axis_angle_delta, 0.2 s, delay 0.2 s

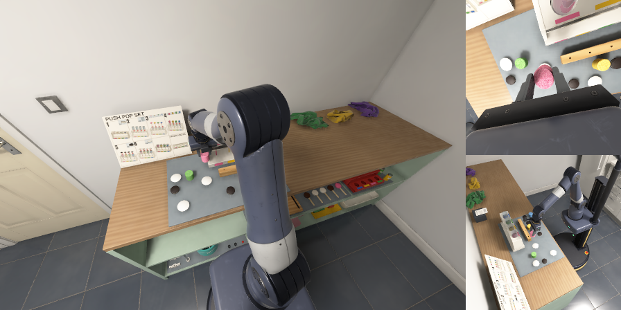R 567 106 212, 27 1 -96, 1 -100 -1, 38. Base. Head -17 46. Camera 19 131 743, 67 -20 -72, -28 -96 0

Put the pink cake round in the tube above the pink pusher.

position: 7.5 -4.2 4.7; rotation: -0.47 -0.86 -0.21 0.2; gripper: 3.7
base: 0.0 0.0 0.0
